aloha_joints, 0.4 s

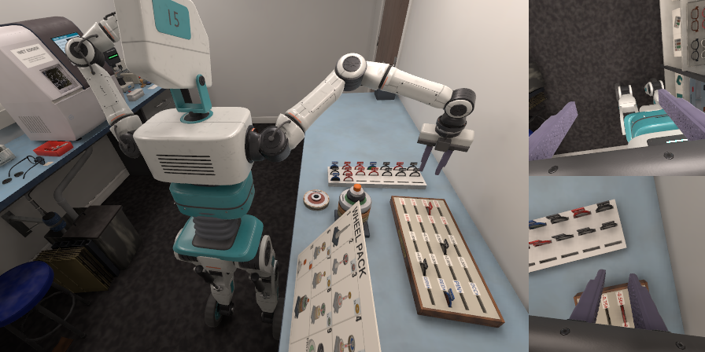R joints 130 39 90 75 63 75 89, 189 -747 139, 18 -5 -98, -35 -94 -1, 36. L joints 161 28 -118 84 149 -109 50, 335 163 433, 0 0 -100, 0 -100 0, 128. Torso joints 390. Base. Camera -566 -377 700, 75 22 -62, 20 -97 -11
[2.818, 0.486, -2.066, 1.470, 2.598, -1.899, 0.875, 1.00, 2.271, 0.682, 1.572, 1.315, 1.107, 1.312, 1.548, 0.28, 0.390, 0.000, 0.000, 0.000]

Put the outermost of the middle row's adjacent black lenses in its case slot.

[2.818, 0.485, -2.066, 1.465, 2.598, -1.901, 0.874, 1.00, 2.189, 0.705, 1.761, 1.105, 1.060, 1.314, 1.494, 0.28, 0.389, 0.000, 0.000, 0.000]
